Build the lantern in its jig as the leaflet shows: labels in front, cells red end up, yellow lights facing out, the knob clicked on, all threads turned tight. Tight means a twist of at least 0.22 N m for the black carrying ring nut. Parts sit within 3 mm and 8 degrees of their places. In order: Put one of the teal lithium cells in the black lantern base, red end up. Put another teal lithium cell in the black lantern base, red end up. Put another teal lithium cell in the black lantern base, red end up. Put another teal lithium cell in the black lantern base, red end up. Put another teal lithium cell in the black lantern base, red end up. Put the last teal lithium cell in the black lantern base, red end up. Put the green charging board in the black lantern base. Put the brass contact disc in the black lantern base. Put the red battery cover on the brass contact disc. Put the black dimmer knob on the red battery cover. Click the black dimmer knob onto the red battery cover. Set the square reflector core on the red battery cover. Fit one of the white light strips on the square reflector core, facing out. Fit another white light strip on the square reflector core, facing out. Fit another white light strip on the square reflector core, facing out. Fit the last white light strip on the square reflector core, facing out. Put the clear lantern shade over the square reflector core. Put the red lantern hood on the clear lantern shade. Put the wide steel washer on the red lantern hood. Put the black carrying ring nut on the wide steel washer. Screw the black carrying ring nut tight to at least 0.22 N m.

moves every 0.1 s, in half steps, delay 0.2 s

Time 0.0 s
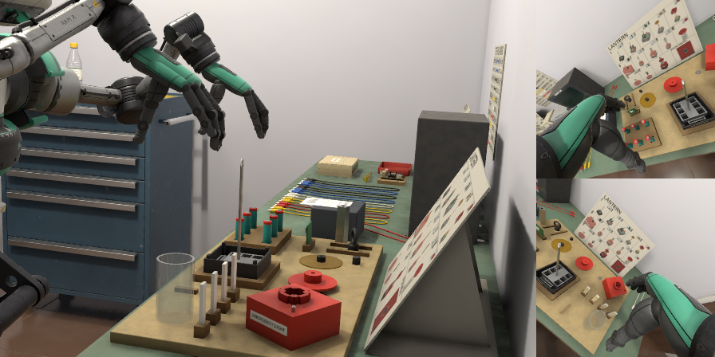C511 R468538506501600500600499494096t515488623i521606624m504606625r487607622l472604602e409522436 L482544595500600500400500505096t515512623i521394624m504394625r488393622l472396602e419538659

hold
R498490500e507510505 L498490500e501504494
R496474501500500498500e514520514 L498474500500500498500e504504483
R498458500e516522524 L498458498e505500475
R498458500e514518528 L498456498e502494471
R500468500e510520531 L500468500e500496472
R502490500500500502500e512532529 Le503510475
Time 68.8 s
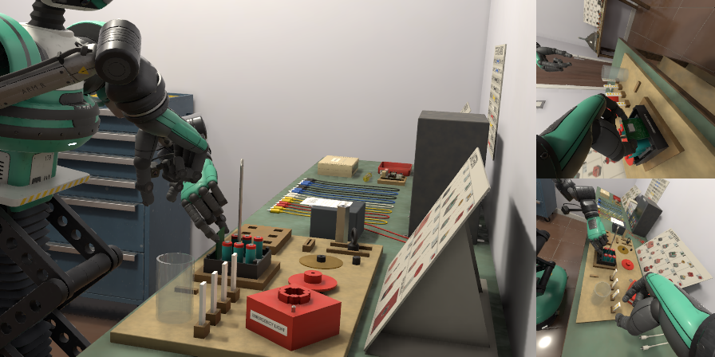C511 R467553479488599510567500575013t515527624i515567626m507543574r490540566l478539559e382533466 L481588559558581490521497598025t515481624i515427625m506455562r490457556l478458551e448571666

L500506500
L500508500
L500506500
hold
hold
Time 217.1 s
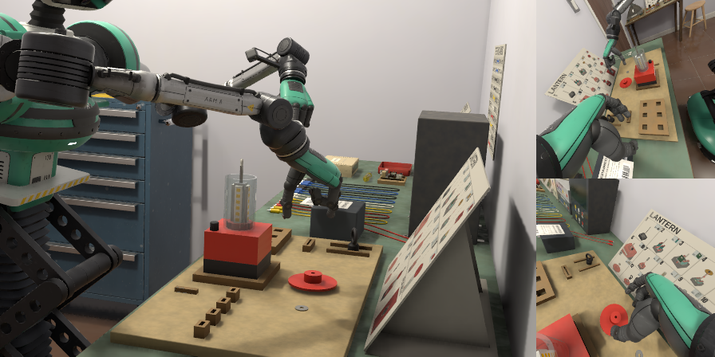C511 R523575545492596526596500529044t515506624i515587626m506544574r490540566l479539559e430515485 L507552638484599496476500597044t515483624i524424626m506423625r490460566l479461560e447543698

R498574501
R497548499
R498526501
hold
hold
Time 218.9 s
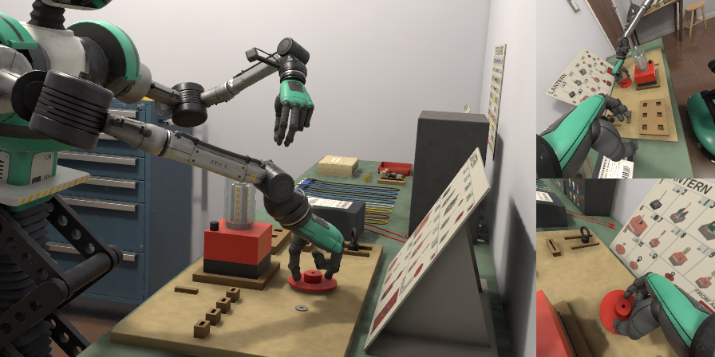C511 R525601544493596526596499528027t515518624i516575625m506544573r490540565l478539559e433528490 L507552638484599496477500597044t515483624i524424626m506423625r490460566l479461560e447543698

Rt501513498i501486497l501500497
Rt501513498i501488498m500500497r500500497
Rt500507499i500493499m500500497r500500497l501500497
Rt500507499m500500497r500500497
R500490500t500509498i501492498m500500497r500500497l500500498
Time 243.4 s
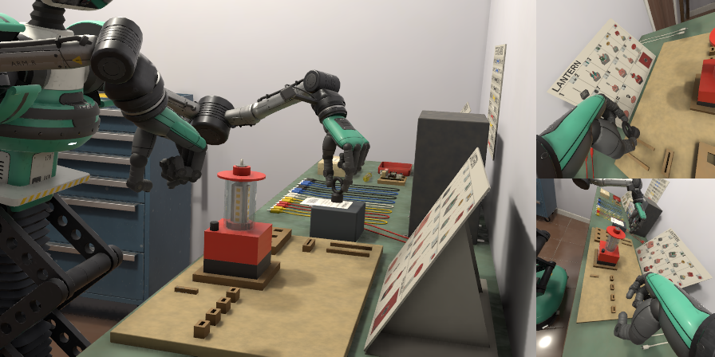C511 R466553479488599510567500574015t518526607i517568608m506544574r490541566l478539560e377514464 L536566593495600496437500577019t515477624i514431625m506456564r490459557l478459552e466548666

L434424446501412502500r500499499l500499499
L434434446501412502500
L442450451500422500500
L449464460501434502500
L452474461501440504500e530424450
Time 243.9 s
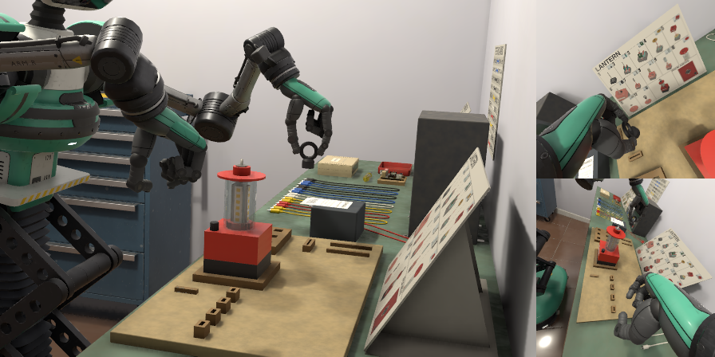C511 R466553479488599510567501574015t518526607i517568608m506544574r490541566l478539560e377514464 L520548581499600492401500513019t515477624i514431625m506455563r490458556l478458551e469545658

L451480459501438504500e537352478
L453482465503434503500e529312478
L448484464501428504500e504312448
L442486458501418504500e480328412
Re500502500 L438482453501410502500e458350390
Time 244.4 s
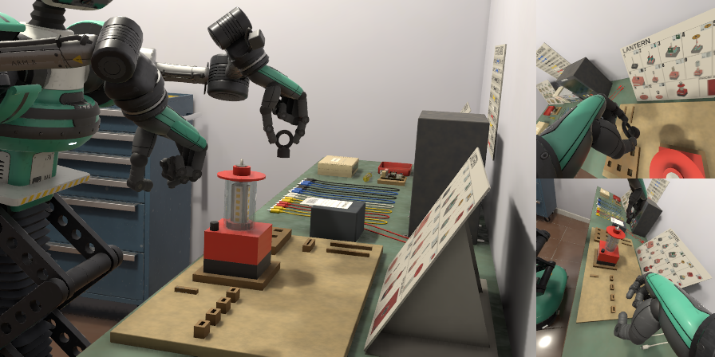C511 R466553479488599510567501574015t518526607i517568608m506544574r490541566l478539560e377514464 L507542570503600493408500460019t515477624i514431625m506455563r490458556l478458551e476521647

L435482449501408502500e439380377
L440486452500418500500e436418386
L455498464500438500500e449456414
L472506478500462500500e469484449
L489504491
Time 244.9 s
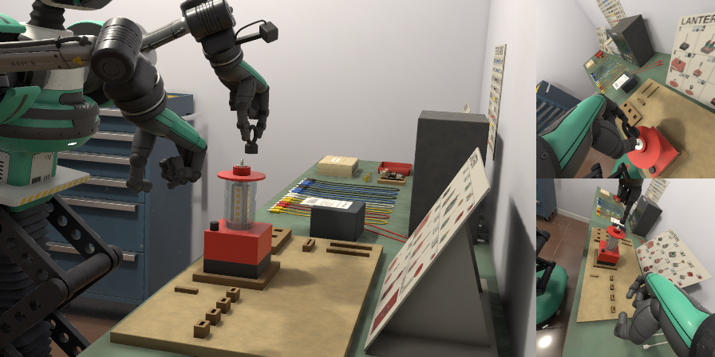C511 R466553479488599510567500574015t518526607i517568608m506544574r490541566l478539560e377514464 L492540558506600497457500410019t515477624i514431625m506455563r490458556l478458551e466488622

hold
L500498500499500503500
hold
hold
hold
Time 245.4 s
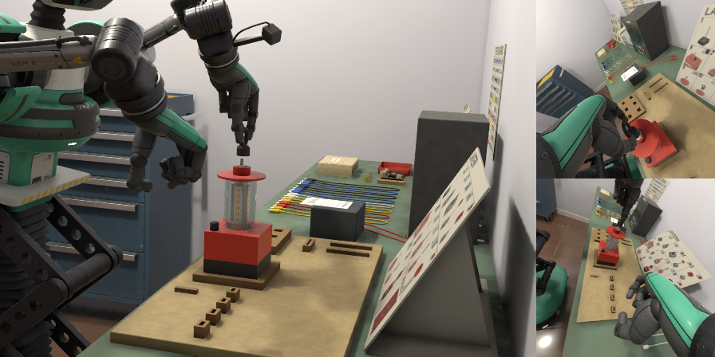C511 R466553479488599510567501574015t518526607i517568608m506544574r490541566l478539560e377514464 L490541556506600498468500405019t515477624i514431625m506455563r490458556l478458551e462486615

hold
L499504503
L497508503
L497508503
L499506503
L500506500
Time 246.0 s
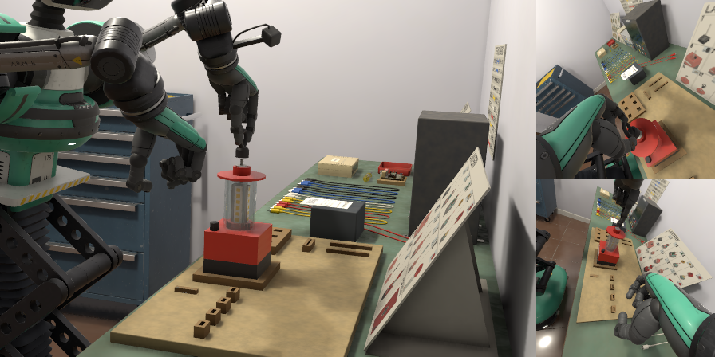C511 R466553479488599510567500574015t518526607i517568608m506544574r490541566l478539560e377514464 L489542557506600497468499405019t515477624i514431625m506455563r490458556l478458551e463486615

L500508500
L500506500
Lt500487497r500499500
hold
hold
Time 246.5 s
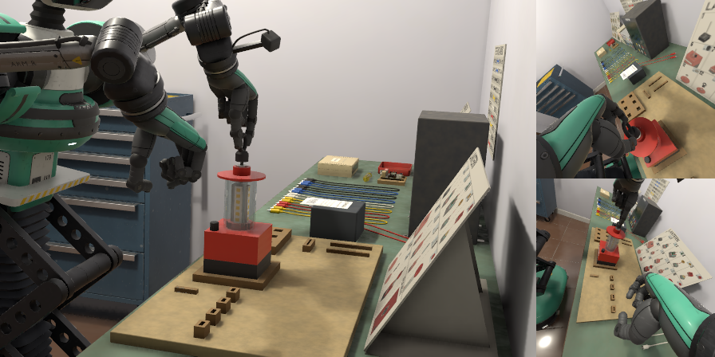C511 R466553479488599510567500574015t518526607i517568608m506544574r490541566l478539560e377514464 L489543557506600498468499405019t515477624i514431625m506455563r490458556l478458551e463487616

L500504500502500499500
L500506500502502499500
L499506498503506501500e506514500
L500504500501514502500e511514509
L498502501500530500500e518516524
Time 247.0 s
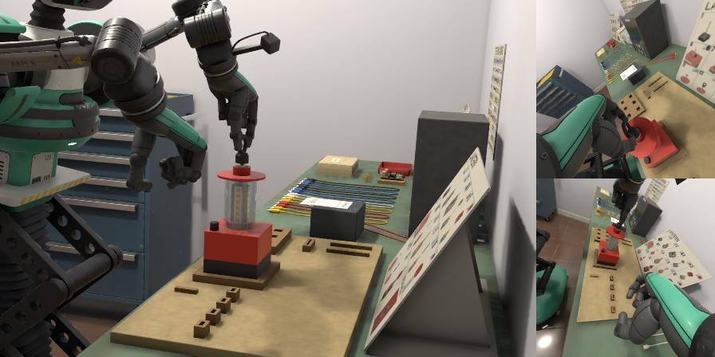C511 R466553479488599510567500574015t518526607i517568608m506544574r490541566l478539560e377514464 L489544556506600498467500406019t514477624i514431625m506455563r490457556l478458551e463487615

L498502501499546498500
L500502500500566500500e506474544
L500502500500582500500
L498500501500590500500e506468572
L498500501500588500500
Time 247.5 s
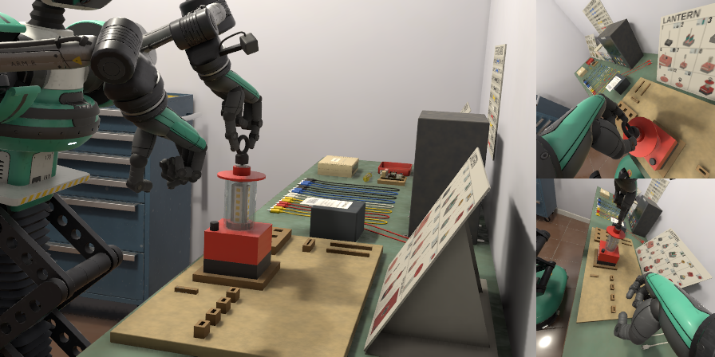C511 R466553479488599510567500574015t518526607i517568608m506544574r490541566l478539560e377514464 L490544556505600497441500419019t515477624i514431625m506455563r490457556l478458551e466488621

L498500501500576500500
L498500501500560500500
L498500501500536500500
hold
hold
